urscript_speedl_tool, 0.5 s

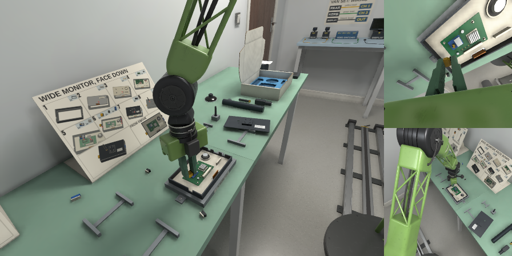R -37 392 393, 3 100 -5, 83 0 55, 15. Base. Camera 1246, -4 52 85, 100 8 0

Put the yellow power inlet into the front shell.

speedl(in_tool([-0.045, -0.037, 0.028, -0.04, -0.02, -0.61]), a=5)
rq_move(233)
set_base([0.000, 0.000, 0.000])
